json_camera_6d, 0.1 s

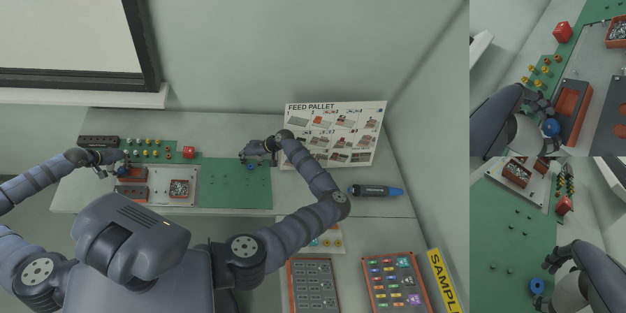R 70 27 1201, -5 54 84, -96 -25 11, 41, tips 15 19 125, 24 75 126, 6 75 126, -10 40 66, -21 39 60. L -460 52 1136, -5 55 83, -62 63 -46, 32, tips 15 -24 125, 24 -71 126, 6 -70 126, -10 -40 66, -21 -39 59. Camera 1062, 5 -55 -84
{"right": {"position": [0.070, 0.027, 1.201], "rotation": [-0.268, 0.801, -0.535, -0.962, -0.249, 0.109], "gripper": 0.041, "thumb": [0.015, 0.019, 0.125], "index": [0.024, 0.075, 0.126], "middle": [0.006, 0.075, 0.126], "ring": [-0.010, 0.040, 0.066], "little": [-0.021, 0.039, 0.060]}, "left": {"position": [-0.460, 0.052, 1.136], "rotation": [0.782, 0.542, -0.308, -0.621, 0.635, -0.460], "gripper": 0.032, "thumb": [0.015, -0.024, 0.125], "index": [0.024, -0.071, 0.126], "middle": [0.006, -0.070, 0.126], "ring": [-0.010, -0.040, 0.066], "little": [-0.021, -0.039, 0.059]}}

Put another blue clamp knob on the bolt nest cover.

{"right": {"position": [0.070, 0.027, 1.201], "rotation": [-0.268, 0.802, -0.534, -0.962, -0.249, 0.109], "gripper": 0.041, "thumb": [0.015, 0.019, 0.125], "index": [0.024, 0.075, 0.126], "middle": [0.007, 0.075, 0.125], "ring": [-0.010, 0.040, 0.066], "little": [-0.020, 0.039, 0.060]}, "left": {"position": [-0.460, 0.051, 1.135], "rotation": [0.835, 0.480, -0.268, -0.548, 0.685, -0.480], "gripper": 0.021, "thumb": [0.015, -0.029, 0.125], "index": [0.023, -0.065, 0.126], "middle": [0.006, -0.064, 0.126], "ring": [-0.010, -0.040, 0.066], "little": [-0.021, -0.039, 0.059]}}
